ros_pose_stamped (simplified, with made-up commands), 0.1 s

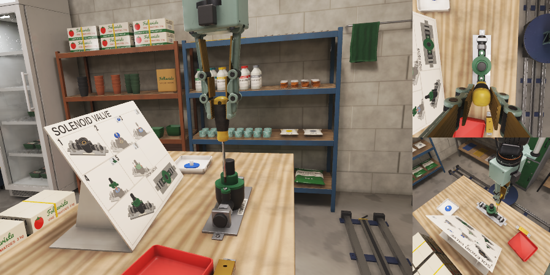R 672 295 269, 0 0 -100, -99 13 0, 31. Camera 520 949 362, 27 -93 -23, -96 -27 -6
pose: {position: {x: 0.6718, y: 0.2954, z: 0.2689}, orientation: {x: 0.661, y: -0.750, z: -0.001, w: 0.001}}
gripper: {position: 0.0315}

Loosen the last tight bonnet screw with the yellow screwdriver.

pose: {position: {x: 0.6725, y: 0.2948, z: 0.2629}, orientation: {x: 0.525, y: -0.851, z: -0.001, w: 0.001}}
gripper: {position: 0.0224}
